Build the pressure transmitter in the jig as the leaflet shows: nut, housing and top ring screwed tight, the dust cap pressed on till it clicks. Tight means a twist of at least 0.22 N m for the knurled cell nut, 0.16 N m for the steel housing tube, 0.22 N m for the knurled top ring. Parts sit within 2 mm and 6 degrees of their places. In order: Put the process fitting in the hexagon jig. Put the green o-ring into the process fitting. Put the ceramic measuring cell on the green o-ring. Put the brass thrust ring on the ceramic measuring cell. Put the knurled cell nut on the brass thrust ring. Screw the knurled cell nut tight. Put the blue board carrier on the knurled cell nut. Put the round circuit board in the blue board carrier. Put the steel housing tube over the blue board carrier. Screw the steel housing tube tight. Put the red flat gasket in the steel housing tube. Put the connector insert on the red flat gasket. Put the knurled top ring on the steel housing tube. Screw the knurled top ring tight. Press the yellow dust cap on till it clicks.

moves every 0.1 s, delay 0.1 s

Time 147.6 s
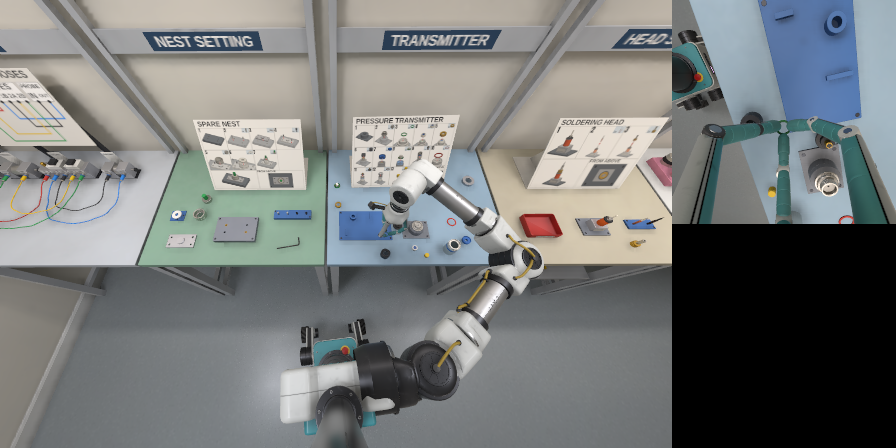C564 R550705349499600500569501573009t500489699i510505699m490505699e619655298

R570499525
R565503523
R555505520
R541505515
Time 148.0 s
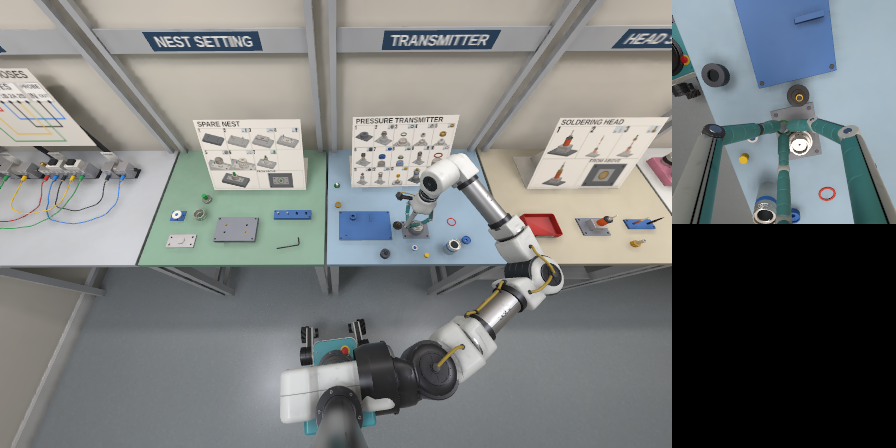C564 R571706357499600500569501573009t500489699i510505699m490505699e625654289

R525504509
R512502504
hold
hold
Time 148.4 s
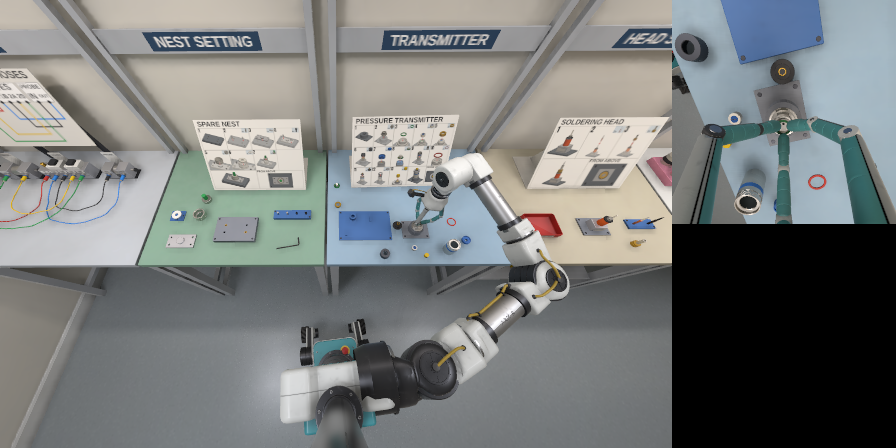C564 R578707359500600500569500573009t500489699i510505699m490505699e626654287

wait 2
R500499498501500501500
R500500497501500502500
R501501497
R500503498
